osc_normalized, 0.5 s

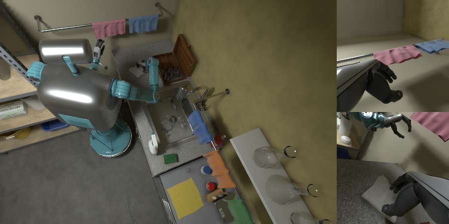R 475 -249 57, 5 7 -100, 53 85 8, 46, tips 15 17 125, 21 77 126, 4 78 126. L 527 74 201, 99 -10 -10, -10 -2 -99, 34, tips 15 -23 124, 21 -71 125, 4 -72 125. Base. Camera -442 -459 1278, 42 -7 -91, 16 -98 15

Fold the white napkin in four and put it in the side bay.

[-0.018, -0.035, -0.062, 0.014, -0.006, 0.000, 0.38, 0.005, 0.097, -0.013, -0.006, -0.059, -0.006, 0.000, -0.034, -0.006, 0.000, 0.000, 0.000, 0.000, 0.000, 0.000, 0.30, 0.000, 0.000, 0.000, 0.000, 0.000, 0.000, 0.000, 0.000, 0.000, 0.000, 0.000, 0.000]
